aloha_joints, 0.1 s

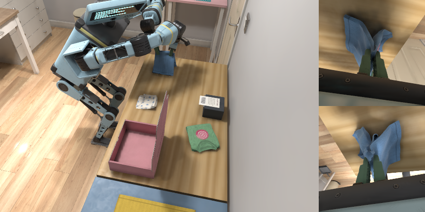R joints 148 -1 -105 65 -51 84 62, 532 70 908, -17 13 -98, -3 -99 -13, 8. L joints 149 23 -95 121 -88 91 -87, 446 69 906, 33 10 -94, 4 99 12, 8. Torso joints 266. Base. Camera 670 -1309 1813, -10 69 -71, 98 18 4
[2.608, 0.406, -1.655, 2.114, -1.528, 1.587, -1.518, 0.07, 2.577, -0.019, -1.840, 1.132, -0.895, 1.462, 1.084, 0.08, 0.266, 0.000, 0.000, 0.000]

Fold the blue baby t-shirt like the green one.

[2.683, 0.462, -1.638, 2.148, -1.442, 1.687, -1.577, 0.07, 2.596, -0.061, -1.777, 1.090, -0.865, 1.440, 1.103, 0.06, 0.266, 0.000, 0.000, 0.000]
